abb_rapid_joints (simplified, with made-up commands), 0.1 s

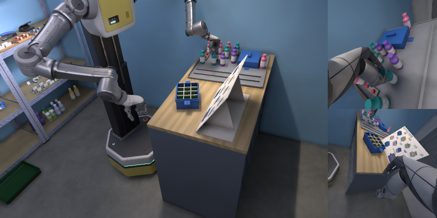R joints 35 71 -55 108 94 -43 -40, 551 -326 982, 0 0 -100, 34 94 0, 31, tips 13 18 134, 16 83 135, 7 47 80, -11 44 71. L joints 20 81 -70 117 20 -75 135, 441 536 925, 0 1 -100, -40 -92 0, 8, tips 16 -33 134, 17 -67 136, 7 -47 80, -11 -43 71. Torso joints 912. Base. Camera 1274 -843 1700, -57 54 -62, 75 66 -11
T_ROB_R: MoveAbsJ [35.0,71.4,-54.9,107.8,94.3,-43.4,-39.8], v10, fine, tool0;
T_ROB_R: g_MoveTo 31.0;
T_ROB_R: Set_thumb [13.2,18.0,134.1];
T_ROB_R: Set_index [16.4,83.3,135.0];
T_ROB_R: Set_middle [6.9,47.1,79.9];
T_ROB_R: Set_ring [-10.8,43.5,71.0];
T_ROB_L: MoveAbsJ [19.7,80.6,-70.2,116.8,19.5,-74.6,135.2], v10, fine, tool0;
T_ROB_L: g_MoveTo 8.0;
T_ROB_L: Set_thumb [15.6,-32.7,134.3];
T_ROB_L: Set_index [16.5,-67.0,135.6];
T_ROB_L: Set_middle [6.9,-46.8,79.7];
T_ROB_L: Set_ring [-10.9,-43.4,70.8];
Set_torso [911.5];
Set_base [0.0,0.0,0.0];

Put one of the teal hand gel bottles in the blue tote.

T_ROB_R: Set_thumb [13.0,17.9,134.1];
T_ROB_R: Set_index [16.5,83.4,135.0];
T_ROB_R: Set_middle [6.9,47.2,79.6];
T_ROB_R: Set_ring [-10.8,43.9,70.8];
T_ROB_L: g_MoveTo 0.0;
T_ROB_L: Set_thumb [18.6,-59.7,124.3];
T_ROB_L: Set_index [21.5,-42.0,125.6];
T_ROB_L: Set_middle [6.9,-46.7,76.0];
T_ROB_L: Set_ring [-10.9,-43.4,68.1];
Set_base [0.0,0.1,0.0];
